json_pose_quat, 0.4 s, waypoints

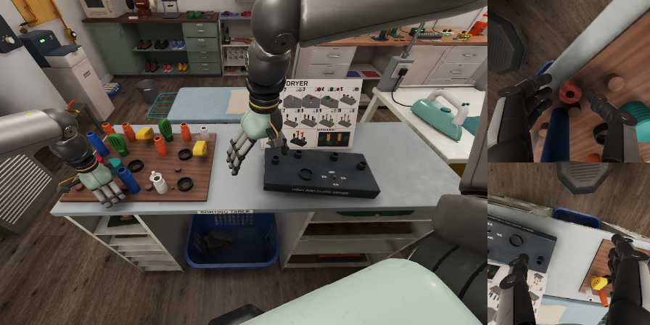R 451 -181 1121, 0 0 -100, 0 100 0, 126, tips 0 -75 145, 23 74 147, 0 74 147, -23 74 147. L 650 287 899, 0 0 -100, 92 40 0, 53, tips 0 36 145, 23 -34 147, 0 -34 147, -23 -34 147. Base. Camera 131 -26 1477, 64 -23 -73, -33 -94 0
{"right": {"position": [0.451, -0.181, 1.121], "rotation": [0.001, -0.001, -1.000, 0.000], "gripper": 0.126, "thumb": [0.000, -0.075, 0.145], "index": [0.023, 0.074, 0.147], "middle": [0.000, 0.074, 0.147], "ring": [-0.023, 0.074, 0.147]}, "left": {"position": [0.650, 0.287, 0.899], "rotation": [0.000, 0.550, 0.835, 0.000], "gripper": 0.053, "thumb": [0.000, 0.036, 0.145], "index": [0.023, -0.034, 0.147], "middle": [0.000, -0.034, 0.147], "ring": [-0.023, -0.034, 0.147]}, "base": [0.000, 0.000, 0.000]}

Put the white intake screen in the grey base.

{"right": {"position": [0.478, -0.136, 1.099], "rotation": [0.000, -0.050, -0.999, 0.001], "gripper": 0.103, "thumb": [0.000, -0.061, 0.145], "index": [0.023, 0.058, 0.147], "middle": [0.000, 0.058, 0.147], "ring": [-0.023, 0.058, 0.147]}, "left": {"position": [0.653, 0.286, 0.896], "gripper": 0.042, "thumb": [0.000, 0.029, 0.145], "index": [0.023, -0.029, 0.147], "middle": [0.000, -0.029, 0.147], "ring": [-0.023, -0.029, 0.147]}}
